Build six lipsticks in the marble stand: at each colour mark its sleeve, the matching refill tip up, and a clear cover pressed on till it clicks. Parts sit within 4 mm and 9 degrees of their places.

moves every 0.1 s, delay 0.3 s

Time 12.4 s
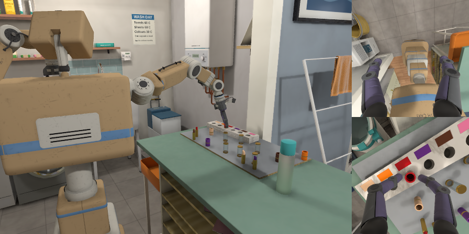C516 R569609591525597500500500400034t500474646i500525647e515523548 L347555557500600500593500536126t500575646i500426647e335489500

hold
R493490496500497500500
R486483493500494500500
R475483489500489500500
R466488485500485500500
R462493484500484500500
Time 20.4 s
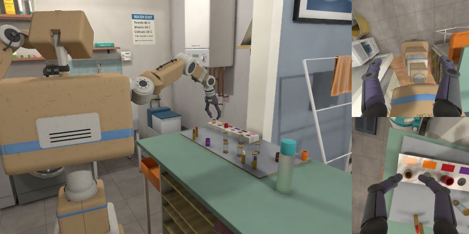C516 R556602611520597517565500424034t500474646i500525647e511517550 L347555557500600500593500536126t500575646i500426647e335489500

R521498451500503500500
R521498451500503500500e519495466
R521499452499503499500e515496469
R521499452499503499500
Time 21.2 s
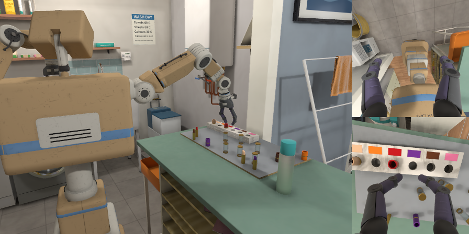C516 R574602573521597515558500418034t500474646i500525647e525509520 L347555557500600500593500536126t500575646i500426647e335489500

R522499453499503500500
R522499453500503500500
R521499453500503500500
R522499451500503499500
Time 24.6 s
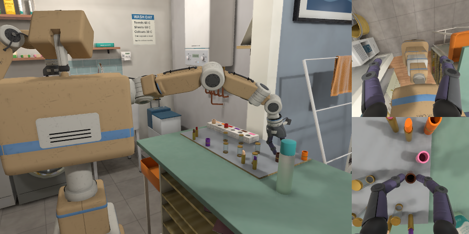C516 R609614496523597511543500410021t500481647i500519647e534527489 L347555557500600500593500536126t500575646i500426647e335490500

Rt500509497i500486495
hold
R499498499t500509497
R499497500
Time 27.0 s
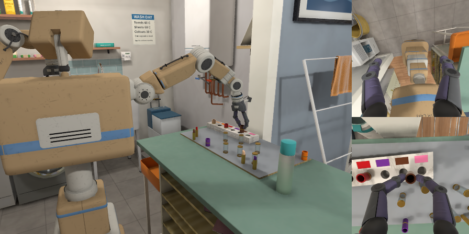C516 R585604567523597511543500410020t500482646i500518646e526514524 L347555557500600500593500536126t500575646i500426647e335489500

hold
hold
hold
hold
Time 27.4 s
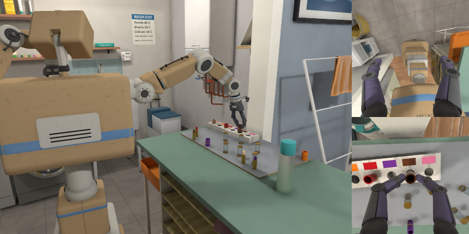C516 R584604569523597511543500410020t500482646i500518646e526514525 L347555557500600500593500536126t500575646i500426647e335489500

R500499499
R501501499
R500502499
R499503499
R499503499
R499503498
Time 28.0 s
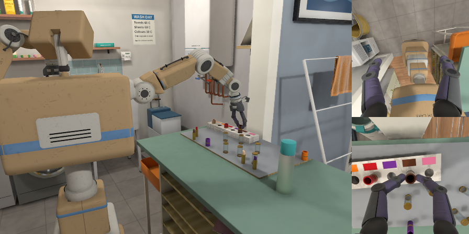C516 R585605569523597511543500410020t500482646i500518646e526515526 L348555557500600500593500536126t500575646i500426647e335489500

R499503498
R499503498
R499503498
R499503498t500503499i500496498
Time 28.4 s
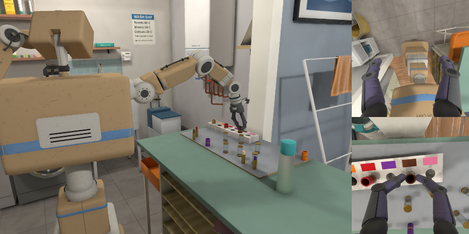C516 R585607569523597511543500410020t500482646i500518646e527517526 L347555557500600500593500536126t500575646i500426647e335489500

R499502498t500501500i500499500
R499502499t500499500i500501500
Rt500497500i500503500
Rt500495500i500505500
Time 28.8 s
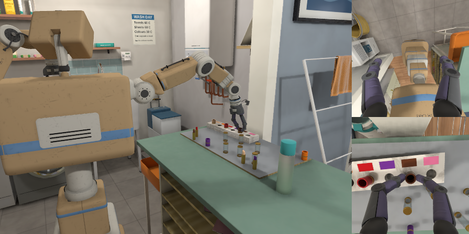C516 R585609569523597511543500410021t500482646i500519646e527518526 L347555557500600500593500536126t500575646i500426647e335489500

Rt500494500i500506500
Ri500504500
R499498498
hold
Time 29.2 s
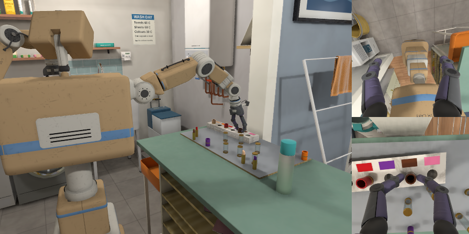C516 R585610569523597511543500410030t500477646i500524647e527518526 L347555557500600500593500536126t500575646i500426647e335489500

hold
R499498497
hold
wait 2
R492489495500503500500e500495496
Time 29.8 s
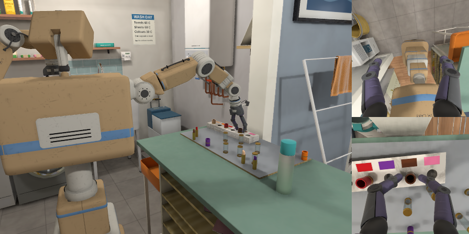C516 R585610569523597511543500410034t500474646i500525647e527518526 L347555557500600500593500536126t500575646i500426647e335489500

R484482491500505500500
R471482483500509500500
R460488477499512500500
R455493474500514500500
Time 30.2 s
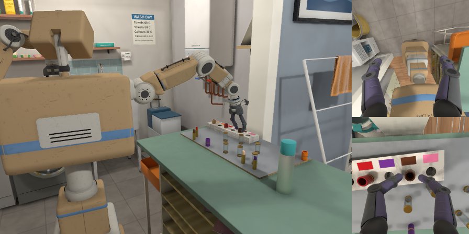C516 R582606568524597511540500408034t500474646i500525647e527514523 L348555557500600500593500536126t500575646i500426647e335489500

R452497473500516501500
R451498472499516501500
R452499473499515501500
R453499473500515501500
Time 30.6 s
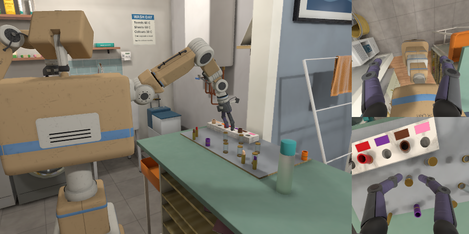C516 R563603558526596506520501402034t500474646i500525647e524503512 L347555557500600500593500536126t500575646i500426647e335489500

R457499475500514501500
R467499481499511501500
R479499488499507501500
R490499494499504501500
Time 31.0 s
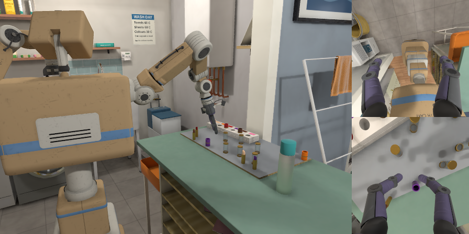C516 R543603547527596501499501400034t500474646i500525647e521498506 L347555557500600500593500536126t500575646i500426647e335490500

R496499497
hold
hold
R500508499
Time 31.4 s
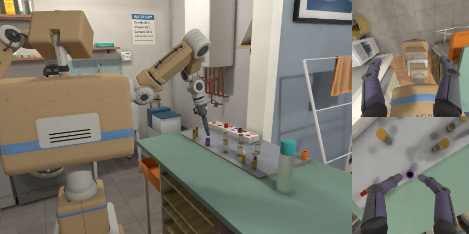C516 R537604544526597498492500400034t500474646i500525647e520497506 L348555557500600500593500536126t500575646i500426647e335490500

R500518499
R499521499
R499519499t500505500i500495500
R499512498
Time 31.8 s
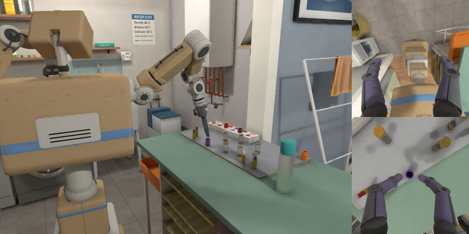C516 R537608544526597498492500400034t500474646i500525647e522500508 L347555557500600500593500536126t500575646i500426647e335490500

R499505498t500505500i500495500
Rt500505500i500495500
R500499499t500505500i500495500
Rt500505500i500495500
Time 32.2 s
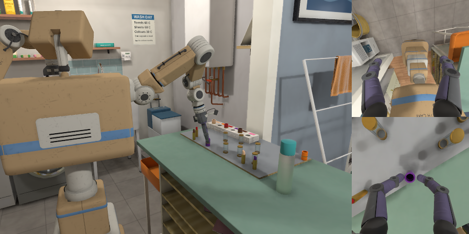C516 R537614544526597498492500400025t500479646i500521646e524504511 L348555557500600500593500536126t500575646i500426647e335489500

Rt500502499i500496499
Rt500505498i500491497
Rt500508496i500486494
Ri500487495
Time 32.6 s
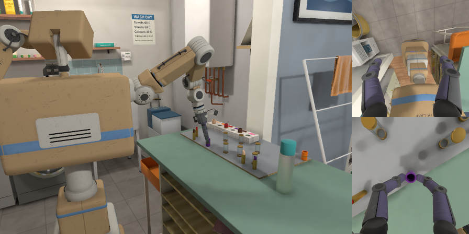C516 R537614544526597498492500400020t500482646i500519647e524504511 L347555557500600500593500536126t500575646i500426647e335489500

Rt500509497i500487495
R500497499
R503492502
R508484507
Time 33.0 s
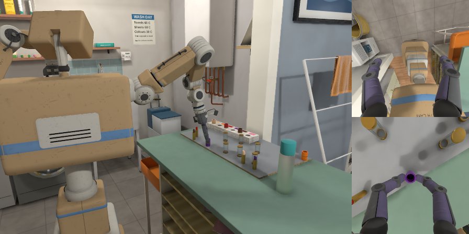C516 R537614544526597498492500400018t500482646i500518646e524504511 L348555557500600500593500536126t500575646i500426647e335490500

R517474516
R525466523
R529468528
R533474531
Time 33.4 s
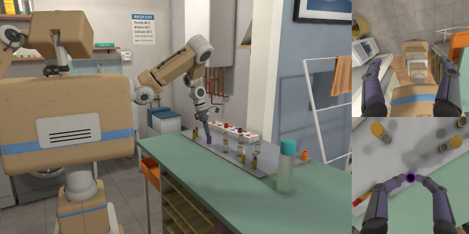C516 R542608548526597498492500400018t500483646i500518646e523501510 L347555557500600500593500536126t500575646i500426647e335490500

R533487531
R533497530
R534504531
R533507531
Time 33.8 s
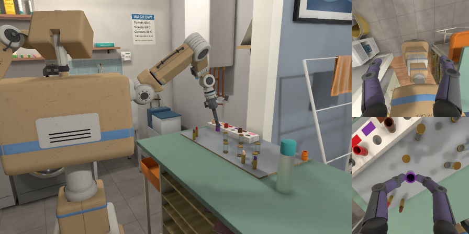C516 R556598561525597497492499400018t500483646i500518646e521501518 L347555557500600500593500536126t500575646i500426647e335490500

R531509529
R529510525
R521508518
R513505510
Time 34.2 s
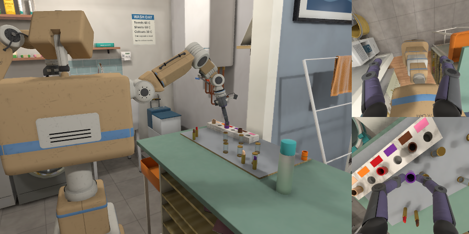C516 R570601575525597497492499400018t500483646i500518646e521512534 L348555557500600500593500536126t500575646i500426647e335489500

R506501503
hold
hold
hold
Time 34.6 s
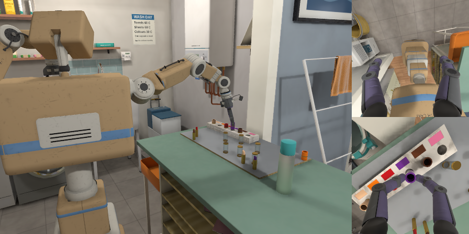C516 R577604580525597497492499400018t500483646i500518646e519521542 L348555557500600500593500536126t500575646i500426647e335489500

hold
R499500499
R499502498
R498502498
R498502498
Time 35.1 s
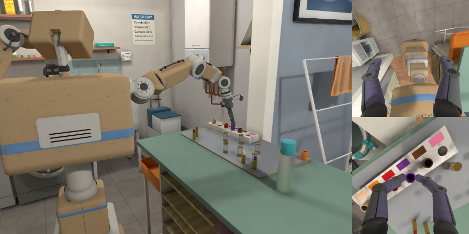C516 R577604581526597498492500400018t500483646i500518646e519521542 L347555557500600500593500536126t500575646i500426647e335489500

R499503498
R499503497
R499502497
R499502498
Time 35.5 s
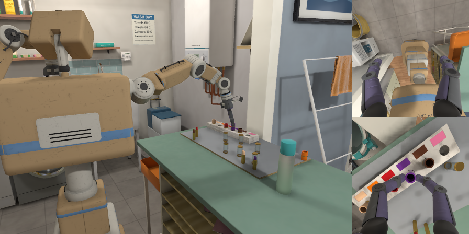C516 R577606581526597498492500400018t500483646i500518646e519522542 L347555557500600500593500536126t500575646i500426647e335489500

R499502498
R498503497t500507498i500490497
R498503498t500502499i500497499
R499502498t500499500i500501500
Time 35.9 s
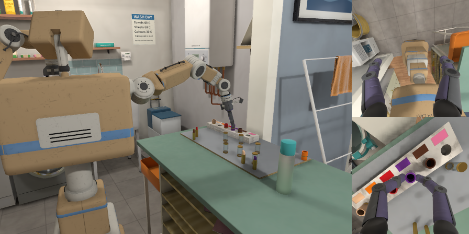C516 R577608581526597497492500400018t500483646i500518646e520523543 L347555557500600500593500536126t500575646i500426647e335489500

Rt500497500i500503500
Rt500495500i500505500
Rt500492500i500507500
Rt500495500i500505500
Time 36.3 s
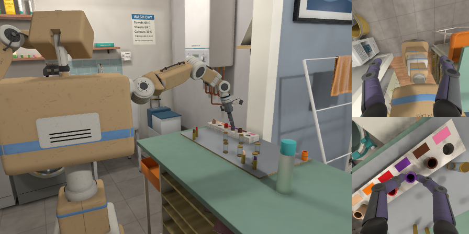C516 R577610581526597497492500400021t500481646i500519646e520524543 L347555557500600500593500536126t500575646i500426647e335489500

Ri500502500
R499497497
R499489496
R501481493
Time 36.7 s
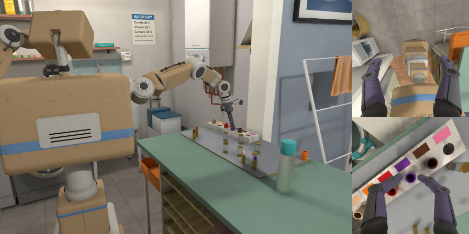C516 R577610581526597498492500400034t500474646i500525646e520524543 L348555557500600500593500536126t500575646i500426647e335489500

R507479482500499499500
R514481470500499498500
R520488459500499497500
R524495452500499497500
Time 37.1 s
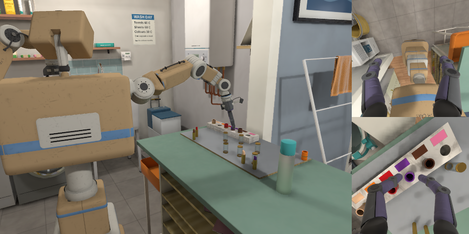C516 R578605579526597498492500400034t500474646i500525646e521520539 L347555557500600500593500536126t500575646i500426647e335489500

R525499450500499497500
R525500450500499497500
R525500450499499497500
R525500449499498497500
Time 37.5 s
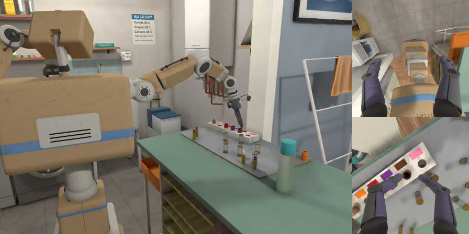C516 R587602561529596499494501400034t500474646i500525646e527515524 L348555557500600500593500536126t500575646i500426647e335489500

R525500450500498497500
R526499450500499497500
R526499450500499496500
R525500451500499496500
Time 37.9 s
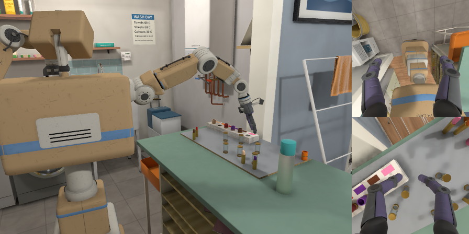C516 R598603540533594499496500400034t500474646i500525646e529514512 L347555557500600500593500536126t500575646i500426647e335490500

R525500450499499497500
R525500450499499497500
R525500452500499497500
R522499457500499497500
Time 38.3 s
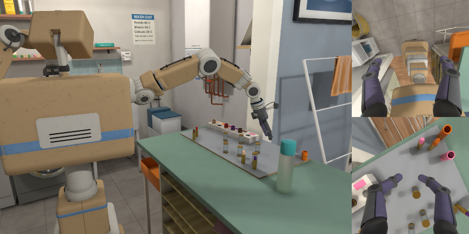C516 R609603519538593500498501400034t500474646i500525646e531516502 L347555557500600500593500536126t500575646i500426647e335490500

R516498467500499497500
R510498478
R504498489
hold
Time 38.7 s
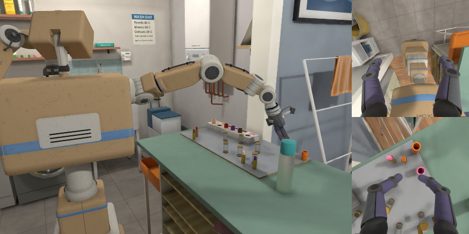C516 R619604499541591500500500400034t500474646i500525646e534523495 L348555557500600500593500536126t500575646i500426647e335490500

R499499499
hold
R499500499
R499508499
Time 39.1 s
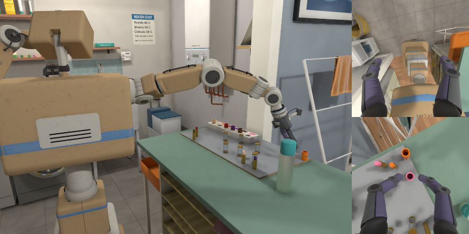C516 R621604496542591500500500400034t500474646i500525646e534525494 L347555557500600500593500536126t500575646i500426647e335490500

R499517499
R499520498
R499517498t500505500i500495500
R498511499
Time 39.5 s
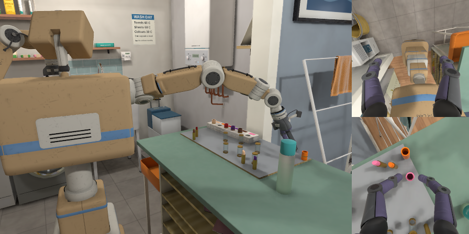C516 R622608496542591500500500400034t500474646i500525646e535528494 L347555557500600500593500536126t500575646i500426647e335490500

R498506499t500505500i500495500
Rt500505500i500495500
Rt500505500i500495500
Rt500505500i500495500
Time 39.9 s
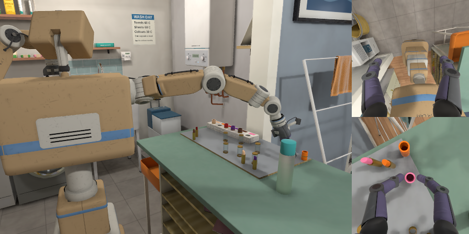C516 R622614496542591500500500400025t500479646i500521646e535532494 L347555557500600500593500536126t500575646i500426647e335490500

Rt500502499i500496499
Rt500505497i500491496
Rt500508496i500486494
Ri500488495
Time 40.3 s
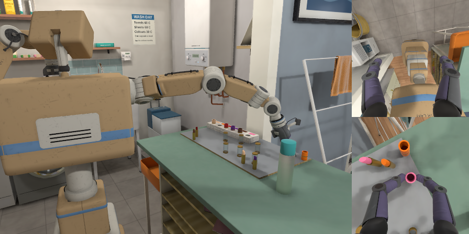C516 R622614496542591500500500400020t500482647i500519647e535532494 L347555557500600500593500536126t500575646i500426647e335490500

Rt500509497i500488496
hold
hold
R496496504
R492494512
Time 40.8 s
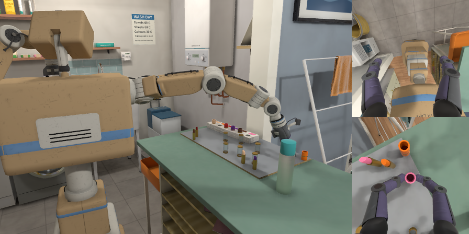C516 R622614496542591500500500400018t500482646i500517646e535532494 L347555557500600500593500536126t500575646i500426647e335490500

R486491523500502500500e497484507
R481487533500503500500
R478484539500503500500
R477483542500504500500
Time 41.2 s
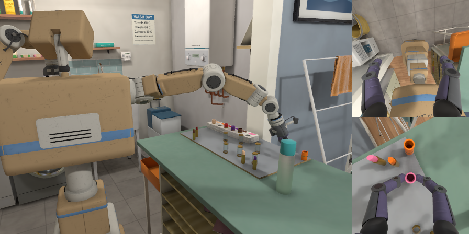C516 R619612502542591500499500400018t500482646i500517646e535527496 L348555557500600500593500536126t500575646i500426647e335490500

R477483543500504500500
R477484543500503500500
R476488544501503501500
R477492543501504501500e497500522
